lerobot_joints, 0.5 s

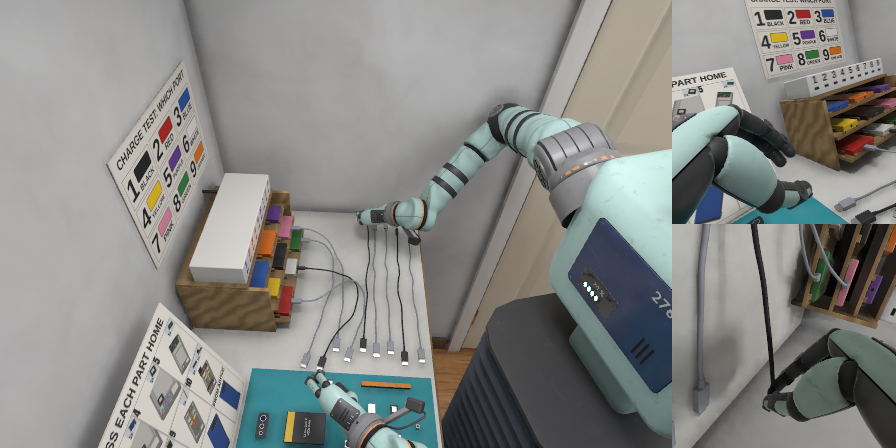R joints -25 70 -22 109 -5 -71 72, 256 -590 57, -3 -81 -59, 100 -3 -1, 0, tips 12 32 105, 13 49 106, 6 37 57. L joints 44 28 -66 91 12 -13 80, 449 -99 142, 3 -72 -69, -78 42 -47, 26, tips 13 -20 104, 18 -58 105, 4 -58 105. Torso joints 325. Base. Camera 505 225 875, -14 -69 -71, -98 19 0
{"right_j1.pos": -24.9, "right_j2.pos": 69.7, "right_j3.pos": -22.1, "right_j4.pos": 108.7, "right_j5.pos": -5.2, "right_j6.pos": -70.6, "right_j7.pos": 71.7, "right_grip.pos": 0, "right_thumb_x.pos": 12.0, "right_thumb_y.pos": 31.8, "right_thumb_z.pos": 105.0, "right_index_x.pos": 13.2, "right_index_y.pos": 49.2, "right_index_z.pos": 105.7, "right_middle_x.pos": 5.8, "right_middle_y.pos": 37.2, "right_middle_z.pos": 56.9, "left_j1.pos": 44.2, "left_j2.pos": 27.7, "left_j3.pos": -66.4, "left_j4.pos": 91.0, "left_j5.pos": 11.8, "left_j6.pos": -13.1, "left_j7.pos": 79.6, "left_grip.pos": 32, "left_thumb_x.pos": 12.9, "left_thumb_y.pos": -20.2, "left_thumb_z.pos": 104.2, "left_index_x.pos": 17.6, "left_index_y.pos": -58.5, "left_index_z.pos": 105.2, "left_middle_x.pos": 3.6, "left_middle_y.pos": -58.2, "left_middle_z.pos": 104.7, "t1.pos": 324.6, "forward.pos": 0.0, "left.pos": 0.0, "turn_left.pos": 0.0}

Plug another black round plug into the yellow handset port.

{"right_j1.pos": -34.4, "right_j2.pos": 83.9, "right_j3.pos": -20.7, "right_j4.pos": 114.1, "right_j5.pos": -21.5, "right_j6.pos": -54.2, "right_j7.pos": 78.2, "right_grip.pos": 0, "right_thumb_x.pos": 12.5, "right_thumb_y.pos": 37.9, "right_thumb_z.pos": 103.3, "right_index_x.pos": 14.1, "right_index_y.pos": 42.6, "right_index_z.pos": 104.6, "right_middle_x.pos": 5.8, "right_middle_y.pos": 37.2, "right_middle_z.pos": 57.0, "left_j1.pos": 44.3, "left_j2.pos": 27.8, "left_j3.pos": -66.4, "left_j4.pos": 91.2, "left_j5.pos": 12.0, "left_j6.pos": -13.3, "left_j7.pos": 79.7, "left_grip.pos": 32, "left_thumb_x.pos": 13.1, "left_thumb_y.pos": -19.8, "left_thumb_z.pos": 104.2, "left_index_x.pos": 17.6, "left_index_y.pos": -58.7, "left_index_z.pos": 105.3, "left_middle_x.pos": 3.6, "left_middle_y.pos": -58.4, "left_middle_z.pos": 104.8, "t1.pos": 323.5, "forward.pos": 0.0, "left.pos": -0.1, "turn_left.pos": 0.0}
